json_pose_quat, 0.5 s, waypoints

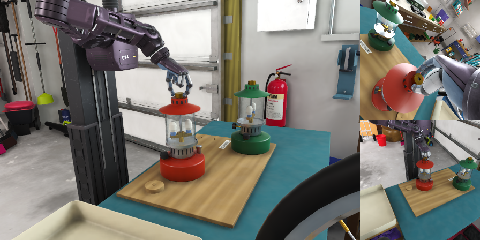R 441 -175 1111, -1 0 -100, 97 24 -1, 27, tips 12 20 104, 20 60 106, 4 59 105, -8 34 48, -18 35 43. Base. Camera 870 -968 1281, -46 84 -28, 88 46 -4
{"arm": {"position": [0.441, -0.175, 1.111], "rotation": [0.004, -0.618, -0.786, 0.005], "gripper": 0.027, "thumb": [0.012, 0.020, 0.104], "index": [0.020, 0.060, 0.106], "middle": [0.004, 0.059, 0.105], "ring": [-0.008, 0.034, 0.048], "little": [-0.018, 0.035, 0.043]}, "base": [0.000, 0.000, 0.000]}

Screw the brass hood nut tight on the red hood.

{"arm": {"position": [0.442, -0.176, 1.111], "rotation": [0.004, -0.239, -0.971, 0.005], "ring": [-0.008, 0.034, 0.050], "little": [-0.019, 0.035, 0.045]}}
